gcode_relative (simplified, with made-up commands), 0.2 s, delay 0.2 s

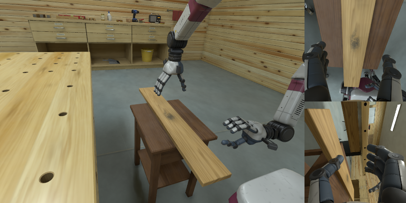R 410 26 601, 17 98 0, 2 0 100, 54, tips 0 -37 145, 23 35 146, 0 35 146, -23 35 146. L 714 131 668, -2 0 -100, 0 -100 0, 126, tips 0 76 145, 23 -74 147, 0 -74 147, -23 -74 147. Camera 81 480 979, 82 -32 -47, -34 -94 6

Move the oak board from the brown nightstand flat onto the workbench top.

T1 G91 G1 X-1.2 Y0.4 Z-16.7
T2 G91 G1 X-0.1 Y0.1 Z-18.4
